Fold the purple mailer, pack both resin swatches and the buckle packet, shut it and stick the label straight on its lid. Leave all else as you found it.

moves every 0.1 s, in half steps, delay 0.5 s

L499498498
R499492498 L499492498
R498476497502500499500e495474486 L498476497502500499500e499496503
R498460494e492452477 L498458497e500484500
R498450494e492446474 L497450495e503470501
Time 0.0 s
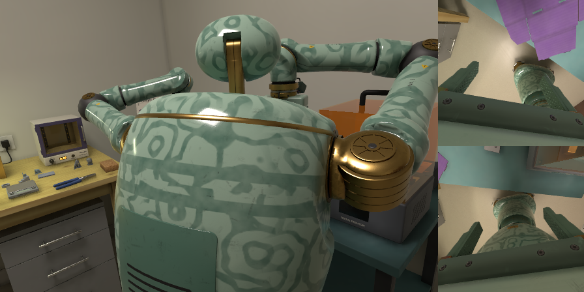C516 R544552424500600501586501449110e612505400 L472565493500600500586500449110e405524467

R501454497e493450478 L501454497e504466499
R502464503e494456480 L501466502e504466499
R502480503498500501500e497472488 L501482502498500501500e506480501
R501494502 L501494502e506498506
Le502504503
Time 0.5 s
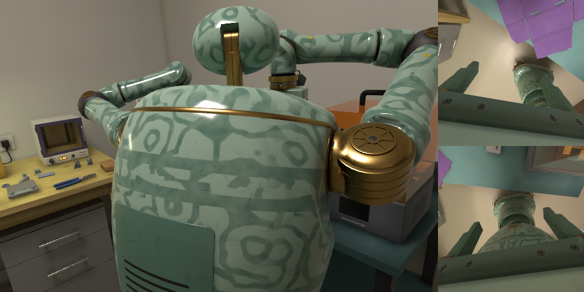C516 R543545423500600502586501449110e611497396 L471557492500600501586500449110e405521467

hold
hold
hold
B500502499
B501506497
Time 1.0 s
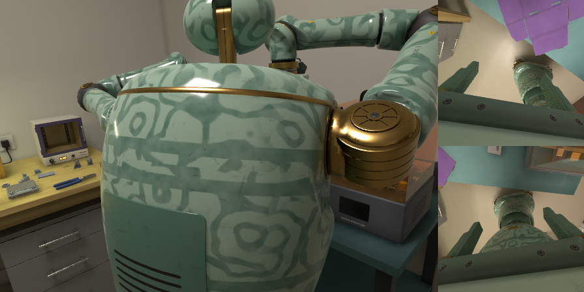C516 R544540424500600501586501449110e610491393 L472553493500600499586500449110e406517468

B502513495
B503520492
B505527488
B506533485
B507539483
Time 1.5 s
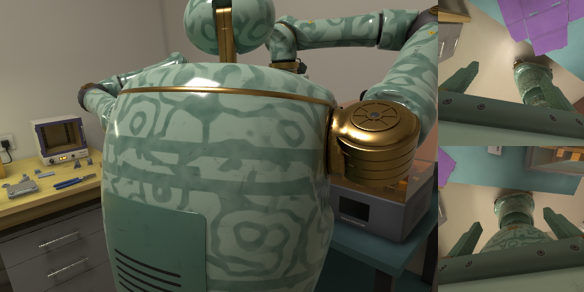C516 R544540424500600501586501449110e610491393 L472553493500600500586500448110e406517468

B508544481
B509550479
B510554476
B511558474
B512562473
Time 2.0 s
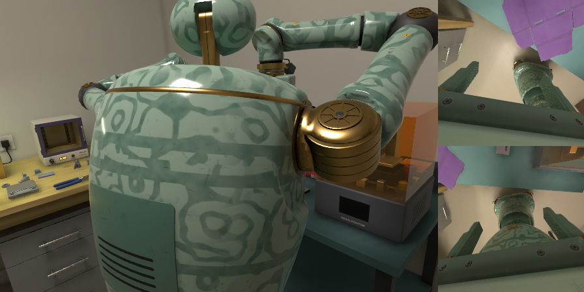C516 R535540432500600501584501445110e600491398 L467553504500600500583500444110e400517482

B512565472
B513566471
B513567471
B513568471
B513568471
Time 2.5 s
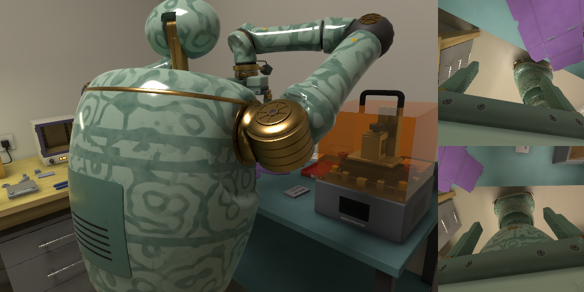C516 R521540446500600501579501439110e585491406 L459553523500600500578500438110e392517504

B513567471
B512566471
B512563472
R499500498 B511560474
B511557476
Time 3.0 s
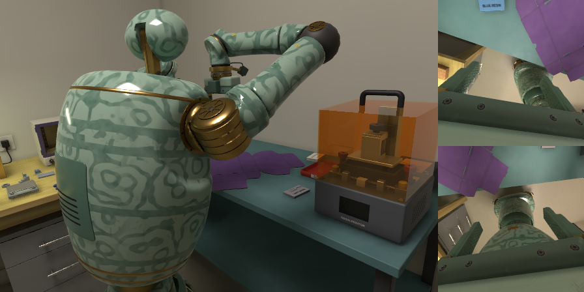C516 R503540469500600501571501430110e560491424 L450553554500600500571500429110e380517545

B510552477
B509548479
B507542482
B506536484
B505530487
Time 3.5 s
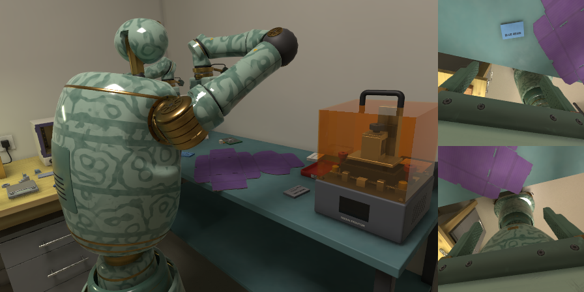C516 R489540491500600501564501423110e542491440 L445553580500600500563500422110e375517579

B504524490
B503517493
B502510495
hold
hold
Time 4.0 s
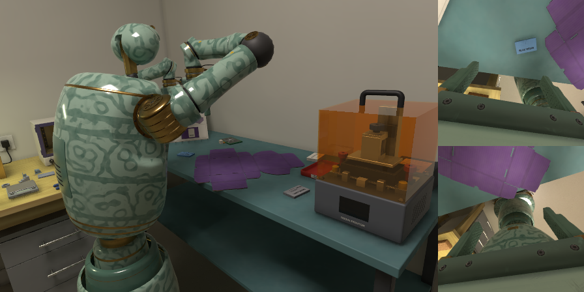C516 R482540504500600501559501419110e532491449 L444553596500600500558500419110e374517597

hold
hold
hold
hold
R515524497500508500460 L525516490500502500460
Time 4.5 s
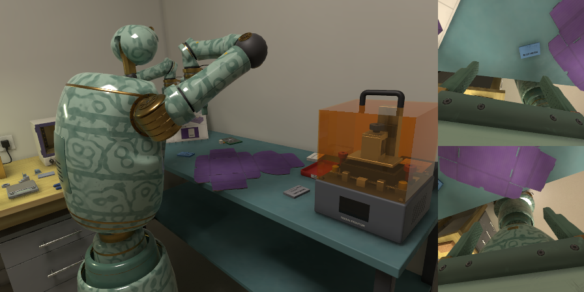C516 R481540508500600501557501418110e529491453 L444553601500600500557500418110e374517605

R531552496500514500460 L550534481500504500460
R544572494500520500460 L570548475500504500460
R548580492500522500470 L577552472502504499466
R549586491500524500500 L584558470502506499500
R553590493500526500500 L590562466502506499500
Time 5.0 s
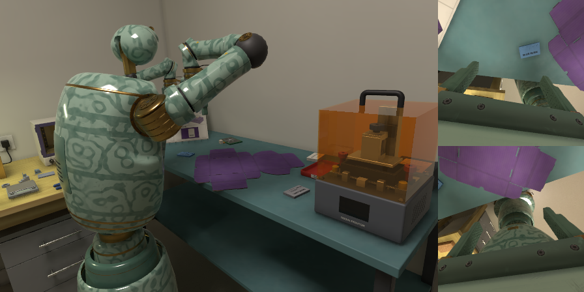C516 R481540508500600501557501418107e529491453 L444553601500600500557500418110e374517605

R558594492500528500500 L595566465500506500500
R558596492499526498500 L597566466502506499500
R558596492499526498500 L599568464501506497500
R556592494502526499500 L596566464501506497500
R552588494502526499500 L595566465502506499500
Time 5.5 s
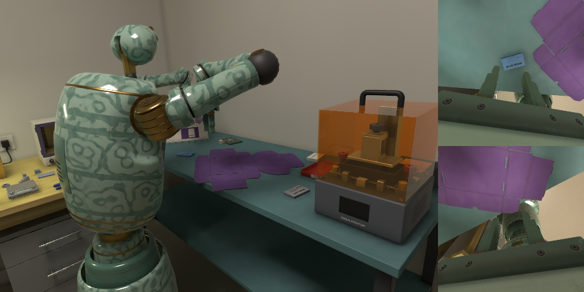C516 R495564507500600501537501407040e537505447 L467569593499600500552500415040e396519608

R549582494500524500500 L593564466502506499500
R543572493499520498500 L587560468501506497500
R537562494501518497500 L582554471501506497500
R521546498502510499500 L573548475
R506534498 L560542479502504499500
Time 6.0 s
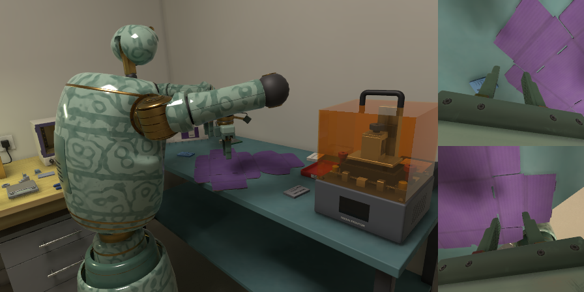C516 R510589506500600500513500401040e541521441 L492587583499600500548500412040e423527604

R499524498 L534536486
R497518499 L512530497
R497512499 L501524502
L501520502
L500512500
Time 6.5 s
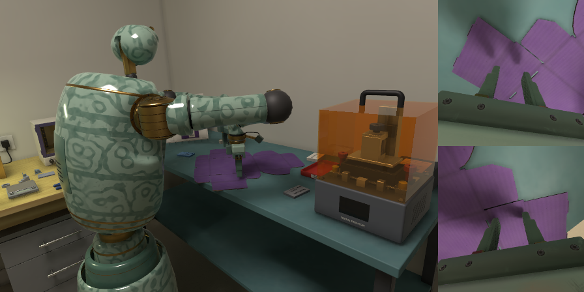C516 R518604505500600500501500400040e542530439 L513601576499600500544500410040e443537592

hold
hold
L500508500
R503510501498498501500 L498510501500498500500
R522510504498488501500 L492510503500488500500
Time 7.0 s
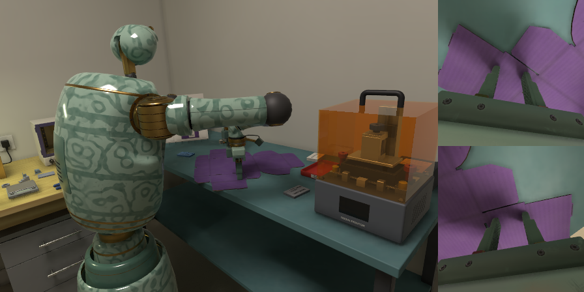C516 R518605505501600501501501400040e542530439 L514607575500600500543500410040e444540590

R547510509498476501500 L483510504501476502500
R569510516500466500500 L475510502501464502500
R582510522497458499500 L468512500501458502500
R588510530497454499500 L466512496501454502500
R586512534499452498500 L464510493501452502500
R580510536499452498500 L466512485501452502500
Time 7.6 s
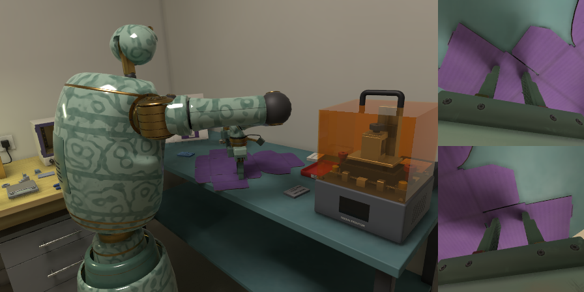C516 R520605506500600501507501400040e542530439 L513607575501600499549499413040e444540591

R573510537499454498500 L469512480501456502500
R561510536499462498500 L474512479499462503500
R547510531499468498500 L478512481499468503500
R530510519499482498500 L485512486499480503500
hold
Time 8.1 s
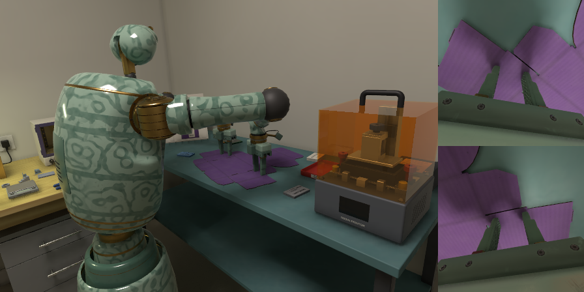C516 R541605513500600501545501411040e541528443 L506606574501600500579499438039e438538595

hold
hold
R485482513499502498540 L487482495501512504460
R460458527499502498540 L473458489501524504500
R423464547500504500540 L447458478502530503500
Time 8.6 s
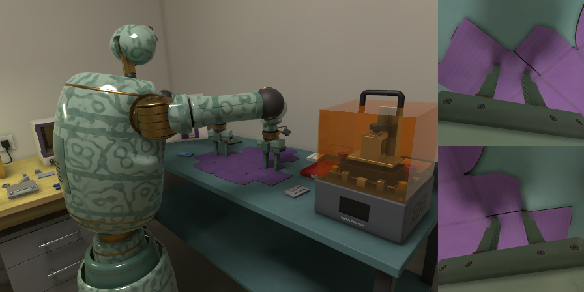C516 R552605520500600501567501426040e540529451 L501606570501600501592499462040e436535597

R396490561500504500535 L415482463503534505500
R391510564500504500500 L400504459503536508500
R407514556500504500500 L400512459503536508500
R444524531 L408512461502534506500
R480534509 L424512467501528504500
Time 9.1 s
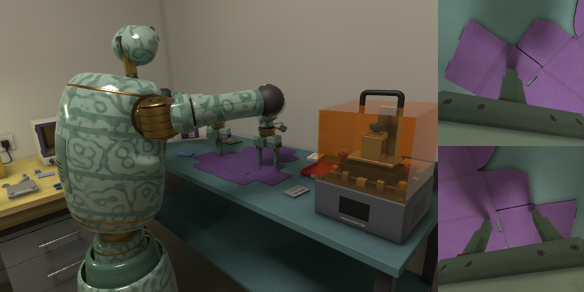C516 R547600524501600500567500426080e539526453 L498601568499600501588501452000e434533598

R497526499 L455518480502516503500
L484524491
L499526498499502503500
L501522502
L500512500
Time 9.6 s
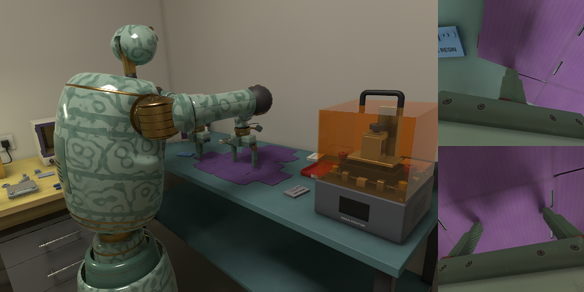C516 R525605536500600500564500423108e534529467 L471603557496600505567506426000e423531604

hold
hold
L506506491
L513502484
L513498484503500501500
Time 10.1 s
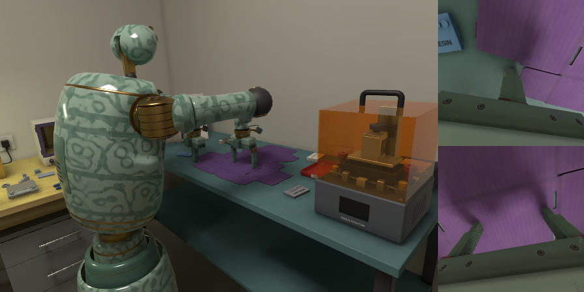C516 R525605536500600501564501423108e534529467 L470607556495600505564507424000e423534603

L509490492507498503500
L508478494511498509500
L508468494515500512500
L510464491518500512500
L509470492514500510500
R501510497 L496506508494500494500
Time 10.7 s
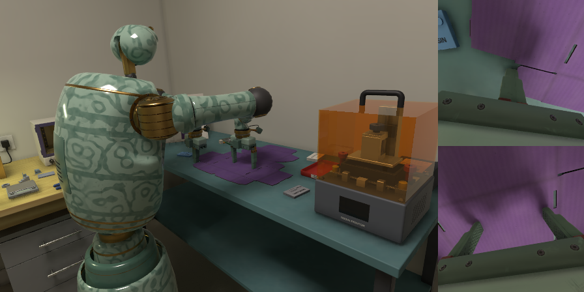C516 R525605537500600501564501424108e534529467 L471606554493599508564510424000e427533602

L482540524475500478500
L492540513470500474500
L511518488474500476500
L517490479477500480500
L512470485478500481500
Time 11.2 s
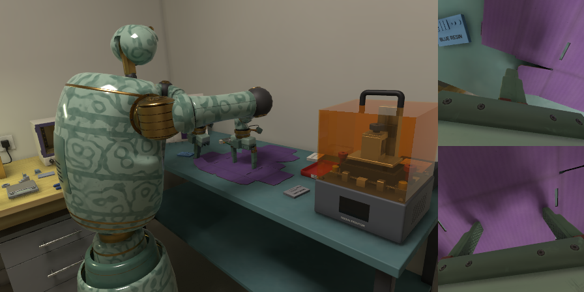C516 R525605536500600501564501423108e534529467 L472601553486598516563522426000e435526598

L514460485478500481500
L521462478479500483500
L525472473484500487500
L529482468489500491500
L532490462
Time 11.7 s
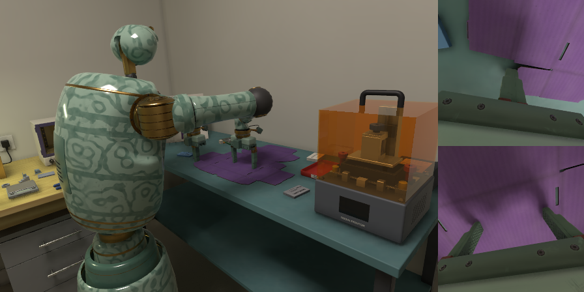C516 R525605537500600501564501423107e534529467 L472603552506600493565490424000e417536605

R501510497 L534494460500500500500
L535500459499500498500
L535508459497500495500
L534516460493500493500
L530524463490500492500
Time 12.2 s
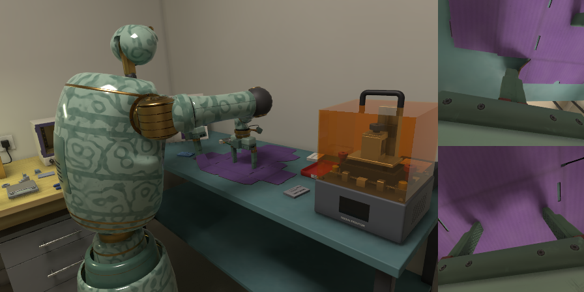C516 R525605537500600501564501423108e534529467 L478597546516597481563475427000e414536606

L525538469491502494500
L519546478494502494500
L509534489499500498500
L500510500504500502500
L489492512507500507500
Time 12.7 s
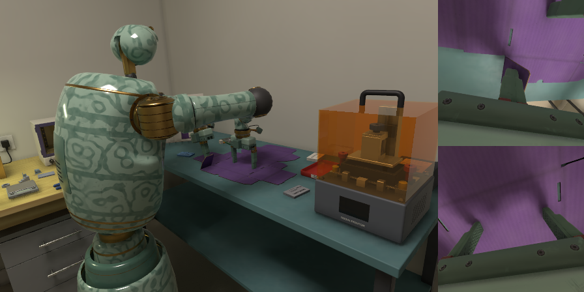C516 R525605537500600501564501423108e534529467 L487598536519596477562470427000e426538602

L478476525512500511500
L471468536517498515500
L468470538520500518500
L468478538520500518500e504462502
L474484532517500515500
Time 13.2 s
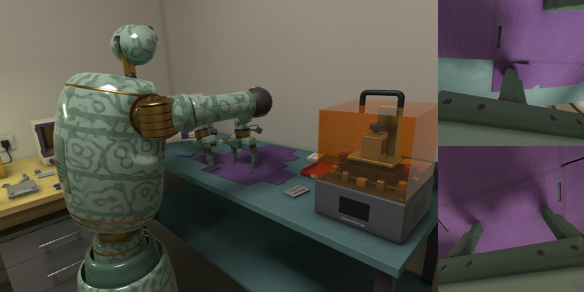C516 R525605537500600501564501423108e534529467 L490604532520595476561468428000e430544599

L485492520511500509500
hold
L498498501
hold
hold
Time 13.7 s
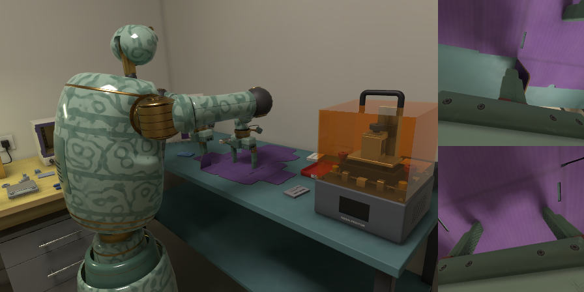C516 R525605537500600501564501423108e534529467 L482598541507599491564488424000e430534600

R504488481497502499460 L532500519504496502500
R507470457496504498460 L566500537506494506500
R514470425496506498460 L588500542507492507500
R518486398496506498460 L594504535506492506540
R521496384496506498460 L599512510505496504540
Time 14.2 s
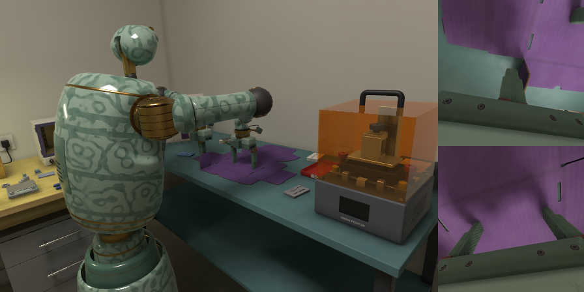C516 R525605537500600501564501423108e534529467 L481598543505600494564493424000e431531600

R520500380494508499466 L599520482503498501540
R519502381494508499500 L584526460503500498540
R516502385496506498500 L565530454501500497540
R515502398496506498500 L539530464501500497528
R513504416494506499500 L520530479
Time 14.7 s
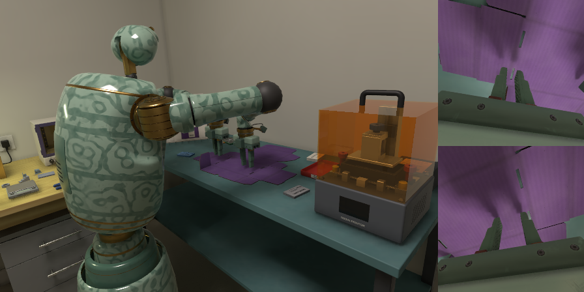C516 R529601516502600498560497420024e540523449 L503599551499600499569500427040e444531591

R508512451 L507520493
R502522482
R501526497
R500520500500500500500
R500510500
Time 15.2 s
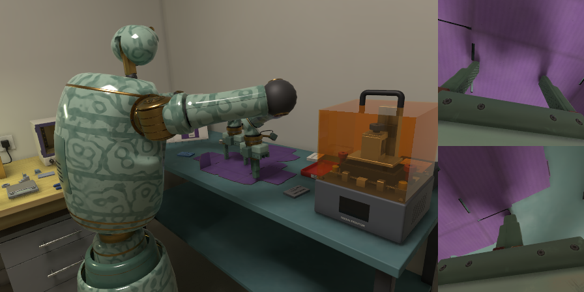C516 R534602489504600495555494417000e541521424 L518606542499600500569500428107e456537578

hold
hold
R496504505500498500500
R491502508
R492496510496498498500
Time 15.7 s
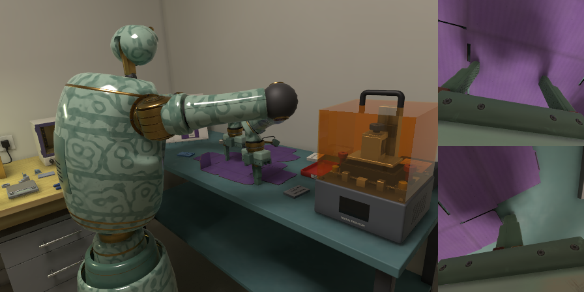C516 R534606487504600494555493417000e542523423 L518606542501600499569499428107e456538578

R494490506492498496500
R496478505488500493500
R496470508483500490500
R495466511481500486500
R497470509486500490500
R508504494508500504500
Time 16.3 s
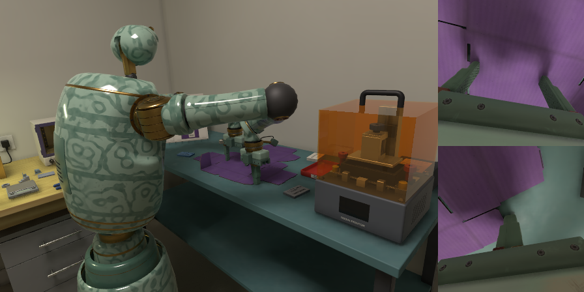C516 R533606487506600492556490417000e542522426 L518606542501600499569499428107e456538579

R520538479530500519500
R507540488535500523500
R487518513530500519500
R481488522526500516500
R486468515525500515500
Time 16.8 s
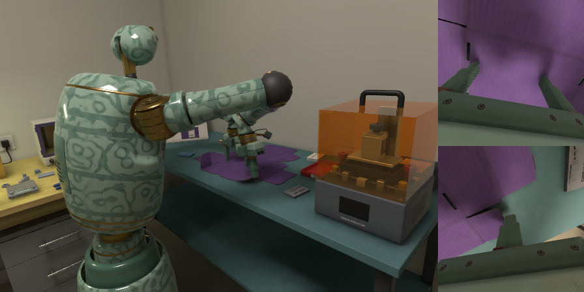C516 R532599489514597480555476420000e541517433 L518606542501600499569499428107e456538578

R485460517525500515500
R481462522523500516500
R476470528518500512500
R474480532513500508500
R469490536505500504500
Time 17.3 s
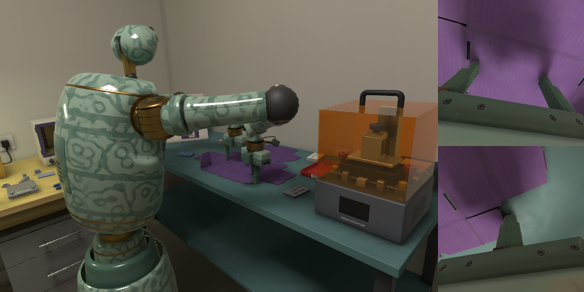C516 R532604489496600506556507417000e540525416 L518606542501600499569499428107e456538579

R467494537500500500500
R462500540500500500500
R461508539505500504500
R464516536509500506500
R466524532512500507500
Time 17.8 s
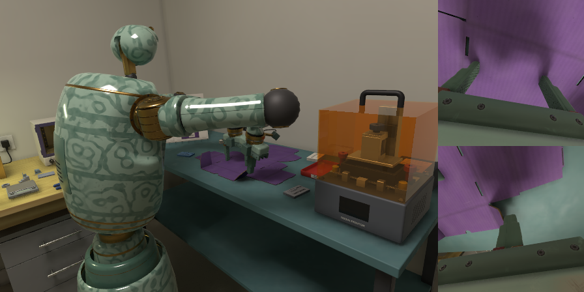C516 R527596495486597521555525420000e540526414 L518606542501600499569499428107e456538578

R473536528509500506500
R479544522505500504500
R490532509
R500510500499500498500
R511490488492500496500
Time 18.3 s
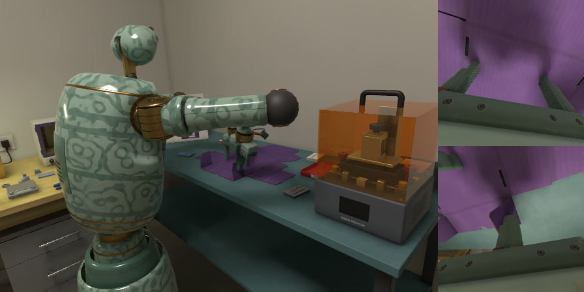C516 R517598505483596524554529421000e542529422 L518606542501600499569499428107e456538578

R524474474484500491500
R533468466481500486500
R535472462478500486500
R534480465478500486500
R530484470479500487500
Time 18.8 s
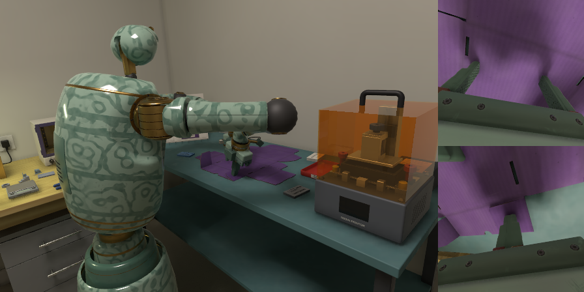C516 R513604508482594527553533422000e542533425 L518606542501600499569499428107e456538578

R519492482487500492500
hold
hold
hold
hold
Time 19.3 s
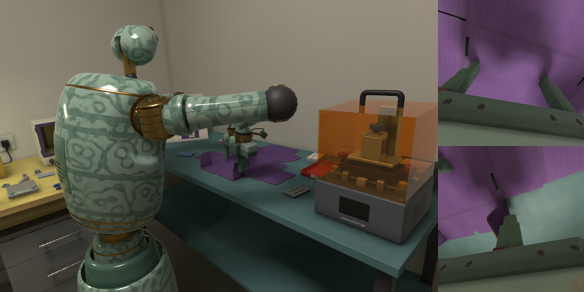C516 R521598500492599512556514418000e542524425 L518606542501600499569499428107e456538578

hold
R477498491490488500500 L496516498
R454498483481478501500 L496524498
R442502472483484504500 L496526498
R443508466490494507500
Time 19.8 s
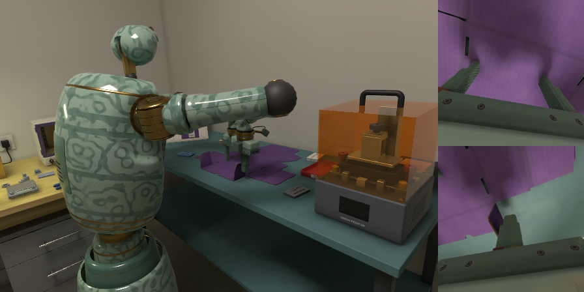C516 R523597498496600506556507418000e542522426 L518606542501600499569499428107e456538578

R456512481494500506500
R476508507496500505500
R501500523
R520490525500500500500
R525480522
